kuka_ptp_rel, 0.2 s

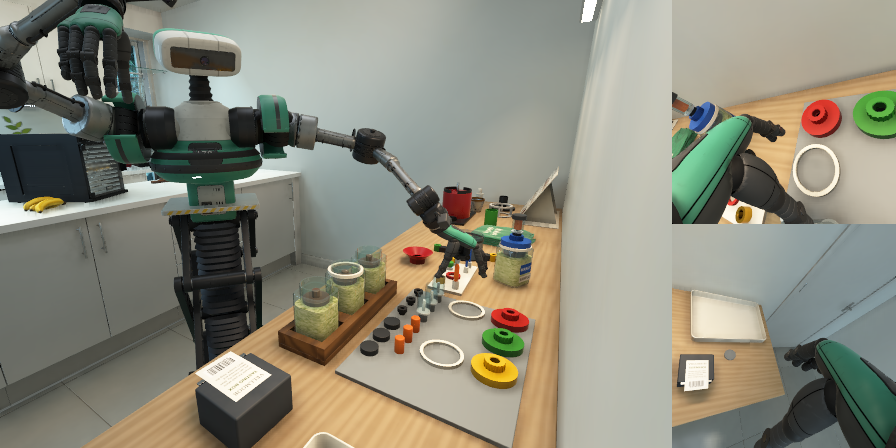R joints 113 35 -75 94 -102 96 -123, 500 -95 547, 0 0 -100, 100 0 0, 96, tips 15 -12 123, 21 106 124, 4 106 125, -13 107 122, -28 104 102. L joints 52 74 -70 77 43 -66 93, 453 616 121, 0 1 -100, -25 -97 -2, 96, tips 15 12 123, 24 -105 125, 7 -106 125, -10 -40 66, -22 -39 60. Torso joints 370. Base. Camera 1147 64 491, -92 28 -27, 29 96 -1

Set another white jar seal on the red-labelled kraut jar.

R: PTP_REL {A1 0.08, A2 -0.17, A3 0.00, A4 -0.21, A5 0.01, A6 0.06, A7 -0.05}
L: PTP_REL {A1 2.43, A2 -4.82, A3 -2.46, A4 -7.66, A5 1.12, A6 -2.61, A7 4.19}
